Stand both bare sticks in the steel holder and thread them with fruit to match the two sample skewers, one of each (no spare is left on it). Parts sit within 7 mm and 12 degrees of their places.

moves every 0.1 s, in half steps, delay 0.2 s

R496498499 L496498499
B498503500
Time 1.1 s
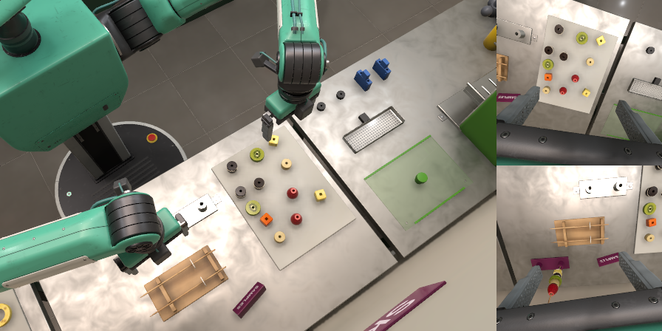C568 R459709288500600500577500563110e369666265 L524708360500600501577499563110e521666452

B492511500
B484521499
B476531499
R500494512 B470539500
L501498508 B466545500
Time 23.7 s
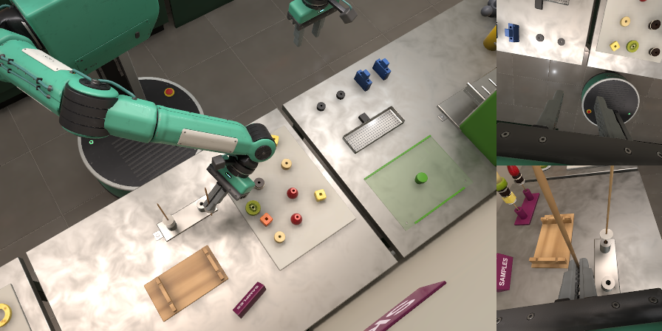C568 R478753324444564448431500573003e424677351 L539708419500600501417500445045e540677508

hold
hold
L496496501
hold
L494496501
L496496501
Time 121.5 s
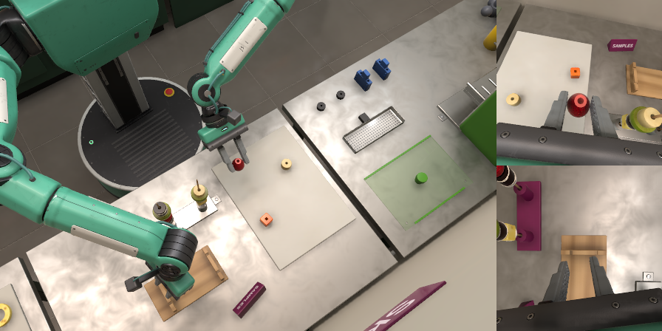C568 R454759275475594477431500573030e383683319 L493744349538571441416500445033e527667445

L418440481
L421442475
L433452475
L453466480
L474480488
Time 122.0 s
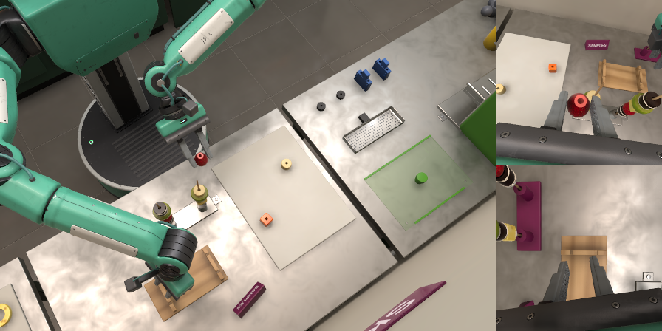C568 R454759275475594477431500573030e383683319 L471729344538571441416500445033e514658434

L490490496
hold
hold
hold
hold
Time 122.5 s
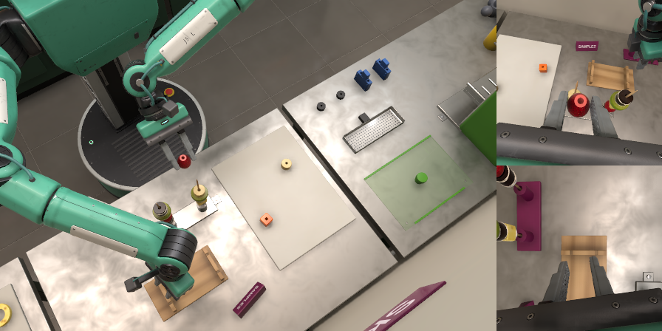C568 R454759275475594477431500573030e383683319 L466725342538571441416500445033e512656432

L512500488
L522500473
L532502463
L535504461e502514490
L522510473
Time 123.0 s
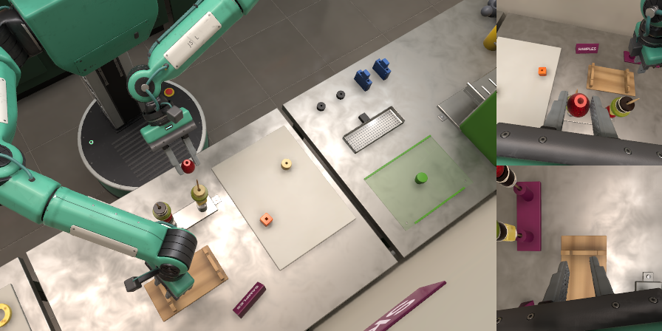C568 R454759275475594477431500573030e383683319 L470726336538571441416500445033e512659431

L507516491
L502520500
L500522502
L500538502
L499556504
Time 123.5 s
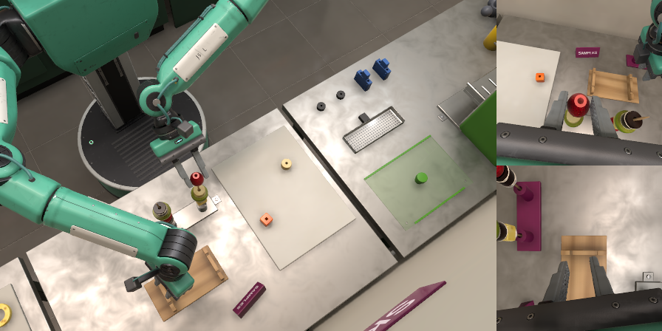C568 R454759275475594477431500573030e383683319 L473731332538571441416500445033e513662429

L497562504
L498556502
L498540502
L499524504
L499510504
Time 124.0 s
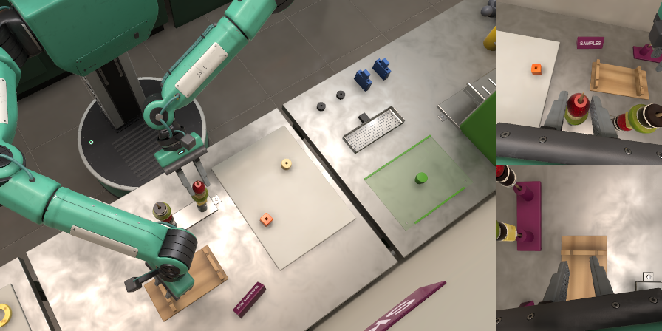C568 R454759275475594477431500573030e383683319 L473746332538571441416500445033e513670424

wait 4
L502500502
hold
hold
hold
L500500502500500500512
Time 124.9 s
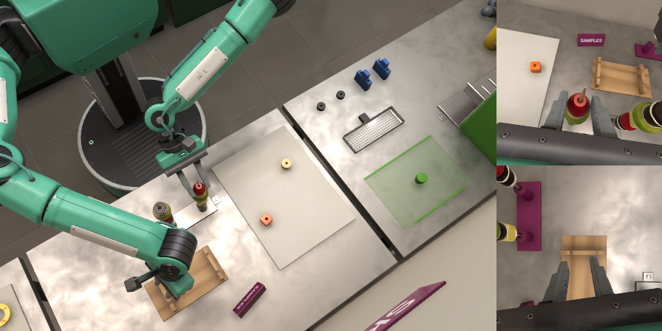C568 R454759275475594477431500573030e383683319 L473747332538571441416500445033e514671424

hold
hold
hold
L494494509
L486490522
L476484539e495480507
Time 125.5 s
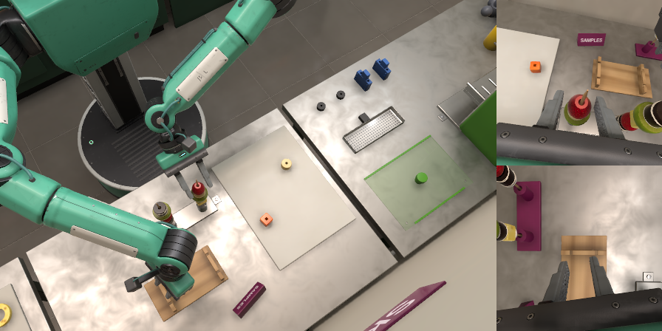C568 R454759275475594477431500573030e383683319 L473747333538571441416500445045e514671424

L465474557
L457462566
L457452566
L465454555
L476464539
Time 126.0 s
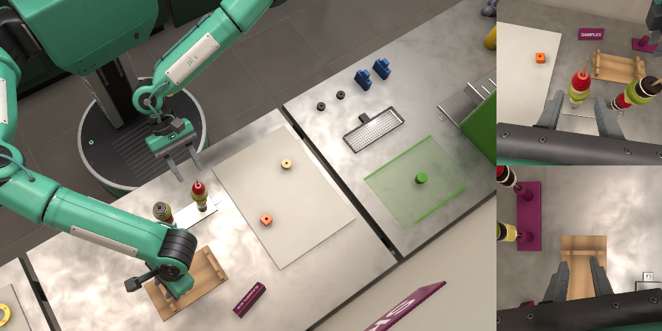C568 R454759275475594477431500573030e382683319 L464741345538571440416499446045e512662428

L488478522
hold
hold
L500498502
hold
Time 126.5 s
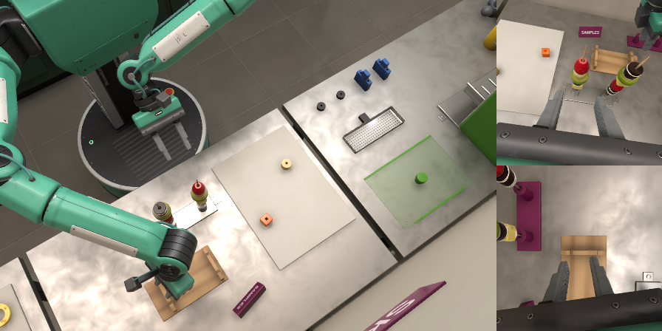C568 R454759275475594477431500573030e383683319 L460734352538571441416500445045e512659430

hold
hold
hold
hold
hold
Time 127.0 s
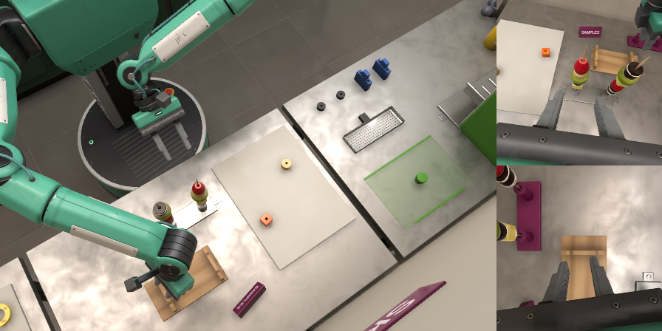C568 R454759275475594477431500573030e383683319 L460734352538571441416500445045e512659430

hold
hold
hold
hold
hold
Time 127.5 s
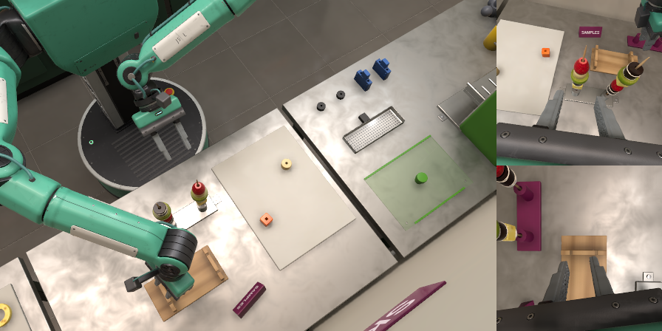C568 R454759275475594477431500573030e383683319 L460734352538571441416500445045e512659430

done
